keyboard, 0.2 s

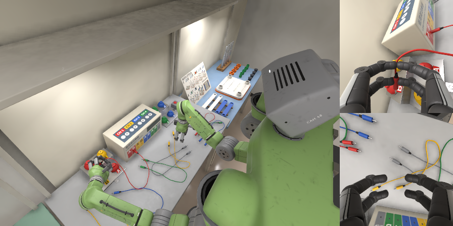R 100 876 716, 1 100 0, -35 0 -94, 33, tips 18 -25 131, 18 24 131, -18 24 130, -18 -25 131. L -334 830 504, -17 39 90, 67 72 -18, 0, tips 19 7 130, 18 -6 130, -18 -10 129, -18 10 129. Base. Camera 977, 2 68 73, 100 -3 0

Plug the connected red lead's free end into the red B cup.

L> a29 r18 w6 i12 q9 l11
